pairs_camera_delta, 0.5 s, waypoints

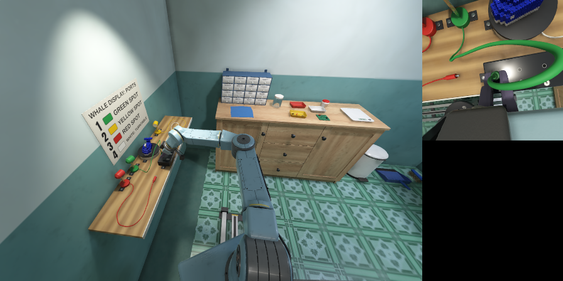R -279 85 888, -59 57 57, 11 -65 76, 11. Base. Head -21 40. Camera 711, 0 -76 -64

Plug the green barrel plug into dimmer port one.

position x=-1 y=+12 z=+10 rotation rx=-0.2 ry=+0.0 rz=+0.0 grip=-11 | base forward=+0 left=+0 turn_left=+0.0
